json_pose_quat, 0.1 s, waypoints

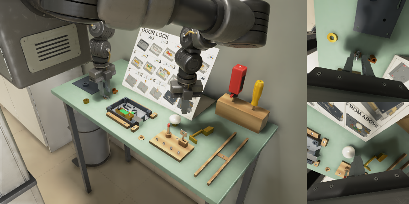R 475 -210 80, 0 0 -100, 71 -70 0, 0. L 399 179 36, 0 0 -100, 100 0 0, 24. Base. Camera -173 -649 659, 60 56 -57, 68 -74 0
{"right": {"position": [0.475, -0.210, 0.080], "rotation": [0.000, -0.923, -0.384, -0.001], "gripper": 0.000}, "left": {"position": [0.399, 0.179, 0.036], "rotation": [0.002, -0.706, -0.708, -0.001], "gripper": 0.024}, "base": [0.000, 0.000, 0.000]}

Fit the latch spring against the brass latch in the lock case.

{"right": {"position": [0.482, -0.230, 0.073], "rotation": [0.000, -0.911, -0.412, -0.001], "gripper": 0.026}, "left": {"position": [0.400, 0.180, 0.036], "rotation": [0.000, -0.707, -0.707, 0.000]}}
